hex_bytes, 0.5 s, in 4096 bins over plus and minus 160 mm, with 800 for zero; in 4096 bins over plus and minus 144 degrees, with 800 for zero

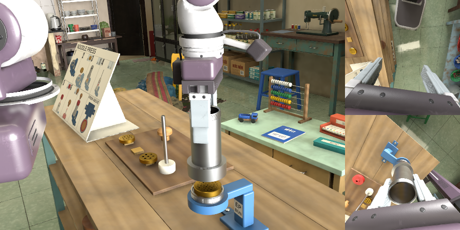R 40 220 549, 0 100 0, -26 0 -97, 50. L -474 94 814, 0 100 0, -98 0 -22, 94. Base. Camera 1287, -2 33 94, 100 6 0

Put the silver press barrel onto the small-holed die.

8047E498D7FF80182A92D8007FC800800800800000800800800
